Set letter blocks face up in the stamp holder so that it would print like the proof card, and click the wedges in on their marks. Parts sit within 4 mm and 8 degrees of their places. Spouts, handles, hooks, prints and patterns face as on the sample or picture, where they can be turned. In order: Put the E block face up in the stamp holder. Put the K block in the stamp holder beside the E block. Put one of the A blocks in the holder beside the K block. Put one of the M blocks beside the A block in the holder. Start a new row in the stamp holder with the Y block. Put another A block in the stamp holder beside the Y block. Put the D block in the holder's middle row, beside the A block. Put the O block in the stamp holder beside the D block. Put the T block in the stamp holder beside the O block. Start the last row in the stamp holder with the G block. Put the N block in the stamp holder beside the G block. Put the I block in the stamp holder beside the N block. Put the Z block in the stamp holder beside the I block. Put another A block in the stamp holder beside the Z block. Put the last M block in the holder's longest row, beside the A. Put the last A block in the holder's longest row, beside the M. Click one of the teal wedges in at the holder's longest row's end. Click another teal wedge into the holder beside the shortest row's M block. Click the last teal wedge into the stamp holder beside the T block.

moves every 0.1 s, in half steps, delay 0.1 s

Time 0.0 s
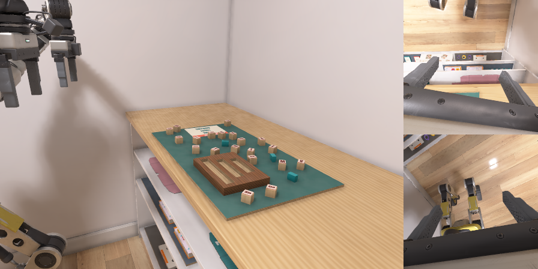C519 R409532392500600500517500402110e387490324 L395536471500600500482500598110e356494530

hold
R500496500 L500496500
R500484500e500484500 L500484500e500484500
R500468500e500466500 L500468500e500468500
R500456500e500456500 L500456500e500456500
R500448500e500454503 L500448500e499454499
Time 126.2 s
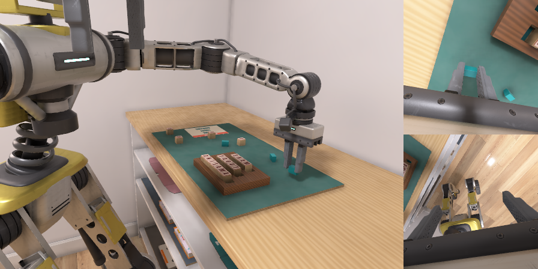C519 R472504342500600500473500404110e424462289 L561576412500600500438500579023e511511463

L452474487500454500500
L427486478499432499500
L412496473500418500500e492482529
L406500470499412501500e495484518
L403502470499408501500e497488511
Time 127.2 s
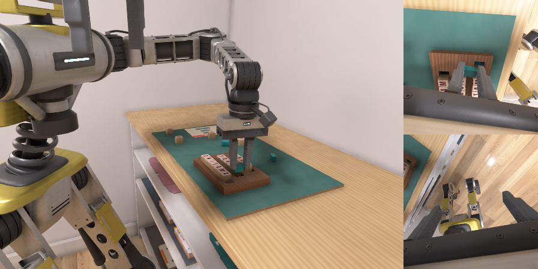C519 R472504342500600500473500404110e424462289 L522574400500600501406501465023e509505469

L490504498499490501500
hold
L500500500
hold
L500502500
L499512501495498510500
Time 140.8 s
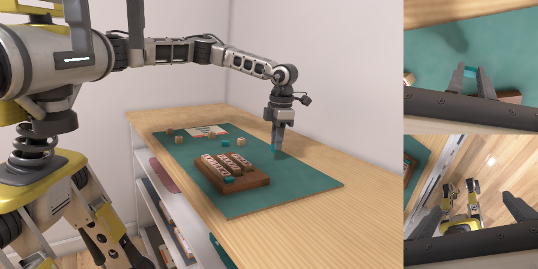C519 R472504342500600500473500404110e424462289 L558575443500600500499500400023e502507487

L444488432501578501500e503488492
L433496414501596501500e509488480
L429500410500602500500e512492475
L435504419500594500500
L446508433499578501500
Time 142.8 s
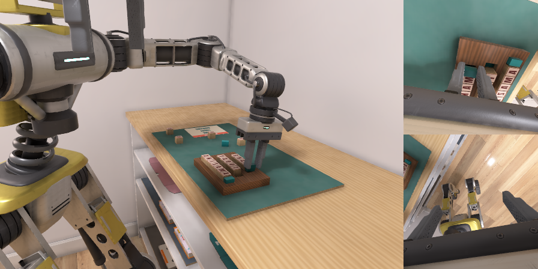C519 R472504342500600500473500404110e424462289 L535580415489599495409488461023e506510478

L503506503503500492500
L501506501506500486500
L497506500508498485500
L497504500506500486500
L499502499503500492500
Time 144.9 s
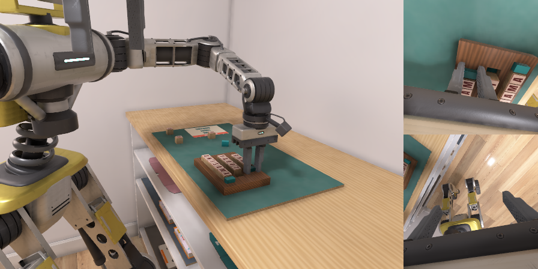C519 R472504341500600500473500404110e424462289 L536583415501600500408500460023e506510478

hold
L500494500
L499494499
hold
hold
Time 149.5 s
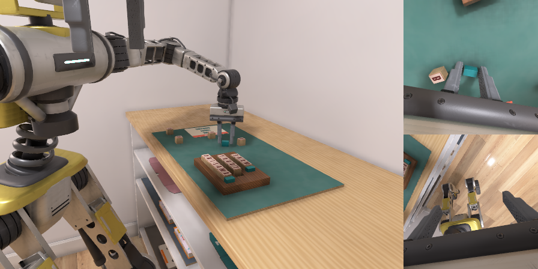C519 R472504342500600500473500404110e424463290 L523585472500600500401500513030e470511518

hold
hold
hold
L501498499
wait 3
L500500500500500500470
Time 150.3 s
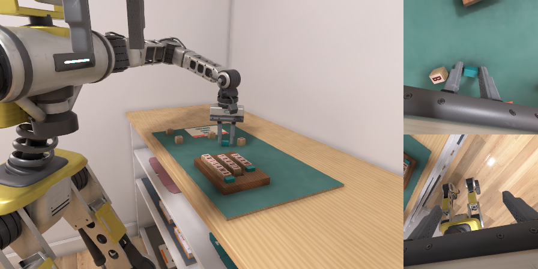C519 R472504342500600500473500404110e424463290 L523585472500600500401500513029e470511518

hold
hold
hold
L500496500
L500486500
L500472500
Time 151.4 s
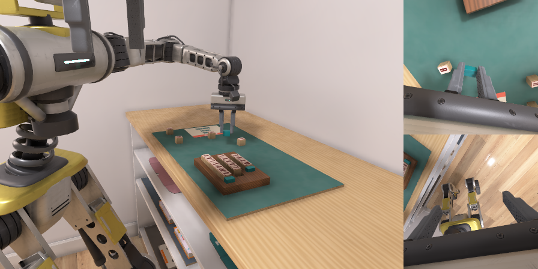C519 R472504342500600500473500404110e424463290 L524573466501600500400501507023e471510517

L505492400500476500500e569480457
L508498386499474501500e583476439
L508500380499472501500
L507502379500470500500
L505500380499470499500
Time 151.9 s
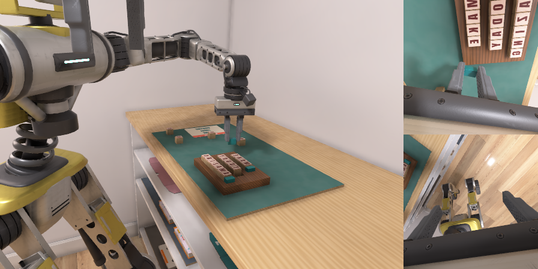C519 R472504342500600500473500404110e424463290 L526572435500600501402500482023e493505500

L507500381499470499500
L506502387499472499500
L505506400500476500500
L504508425499482501500
L503508456497490500500
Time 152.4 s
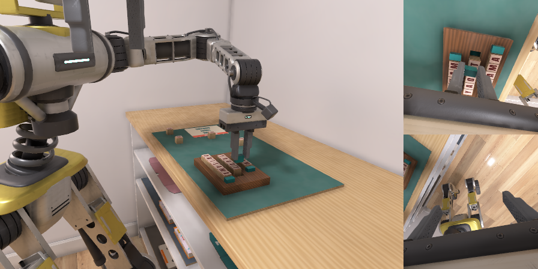C519 R472504341500600500473500404110e424463290 L527574409499600500408500461023e506505478

L502506482499496499500
hold
hold
hold
hold
L500512503505498490500
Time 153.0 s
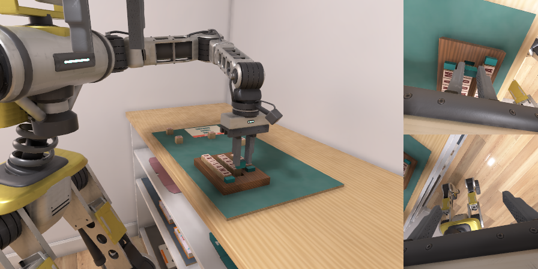C519 R472504342500600500473500404110e424463290 L527574408501600500408501460023e507506476

L500524506508496482500e502494496
L500526506506498483500
L499520501505500490500
L497514500
L496506498
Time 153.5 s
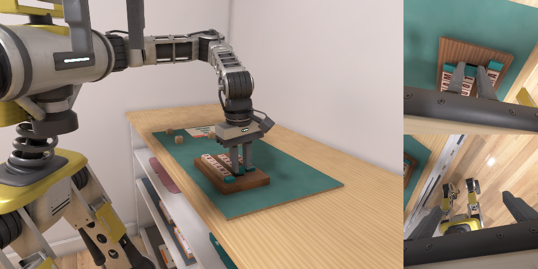C519 R472504342500600500473500404110e424462289 L527580409511599505409512459023e508506474

L496504498
L496506498
L500506500497498506500
L500506500494498511500
L503506500492500515500
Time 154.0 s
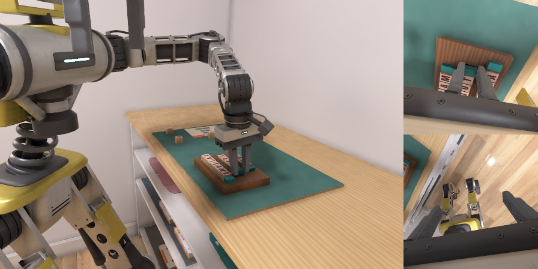C519 R472504342500600500473500404110e424462289 L527581409506600503409506458023e508507475

L503504500492502515500
hold
L501500501
hold
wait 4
L500500503501498501500
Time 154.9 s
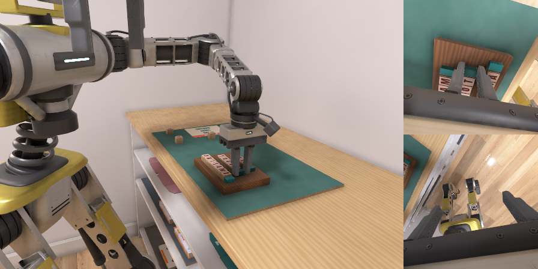C519 R472504342500600500473500404110e424462289 L527581409500600500409500459023e507508476

hold
hold
L499512501
L499522501
L500526503
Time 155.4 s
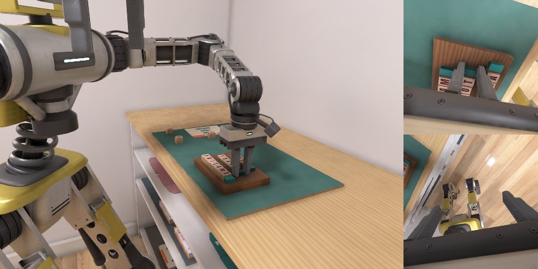C519 R472503342500600500474500404110e424462289 L527582409500600500409500458023e507509476

L500534503
L500534503
hold
hold
L500516503
L500506503
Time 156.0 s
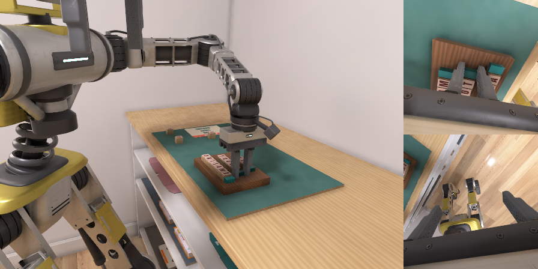C519 R472504341500600500473500404110e424462289 L527583409500600500409500458023e508509475

L500500503
L500498503
L500496503
hold
L500494500
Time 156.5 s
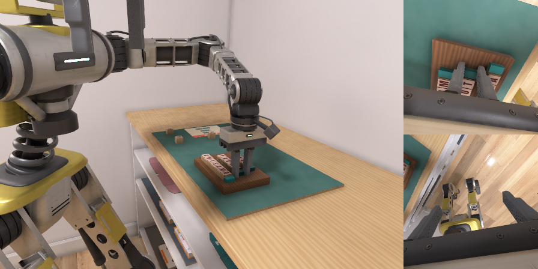C519 R472504342500600500473500404110e424462289 L527583409500600500409500458023e507509476

hold
L500494500
hold
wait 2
L500502500
L500508500
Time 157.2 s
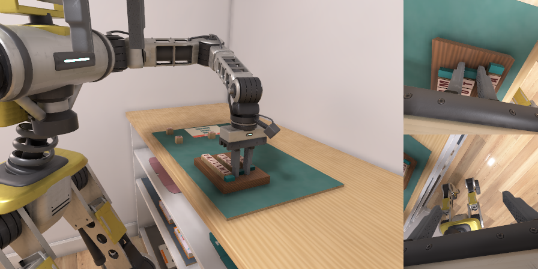C519 R472504342500600500474500404110e424462289 L527583409500600500409500458023e507509476

hold
hold
hold
L500504500500502500511
hold
hold
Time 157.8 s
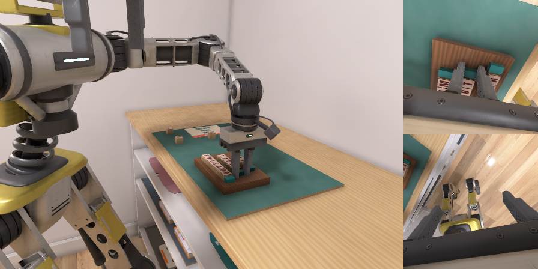C519 R472504342500600500473500404110e424462289 L527583409500600501409500459034e508509475

hold
L499496501
L499484501
L500462500
L501442501
L503426509e493462512
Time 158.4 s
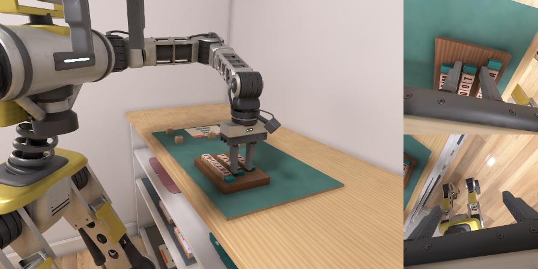C519 R472504342500600500473500404110e424462289 L527574409500600500409500459034e507506477

L509416522e487458524
L513414537e480462535
L518416552
L522426559
L523444563
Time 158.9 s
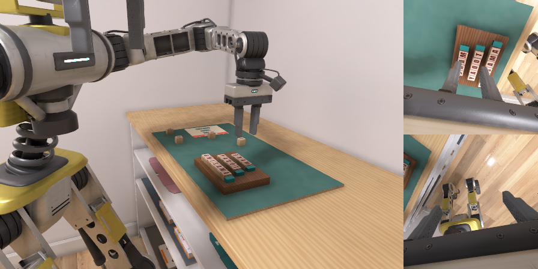C519 R472504342500600500473500404110e424462289 L531554420500600500409500459034e502497486

L524464560
L520482553
L514494539
L508500523
L504500510
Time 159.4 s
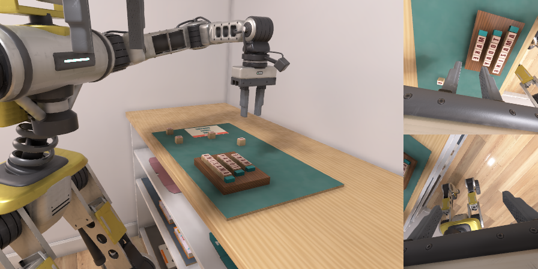C519 R472504342500600500473500404110e424462289 L535549432500600500409500459034e497497493

hold
L501500501
hold
hold
hold
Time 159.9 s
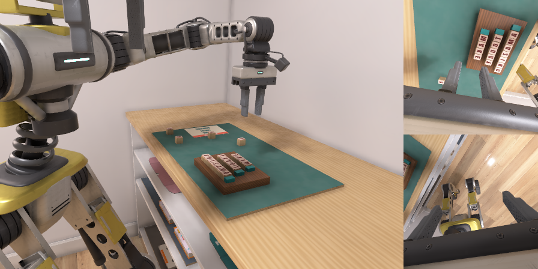C519 R472504342500600500473500404110e424462289 L535549433500600500409500459034e497497493

hold
hold
hold
hold
hold
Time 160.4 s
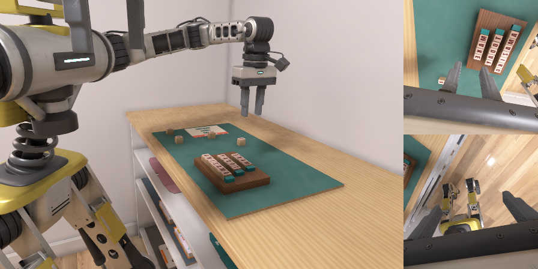C519 R472504342500600500473500404110e424462289 L535549433500600500409500459034e497497493

done
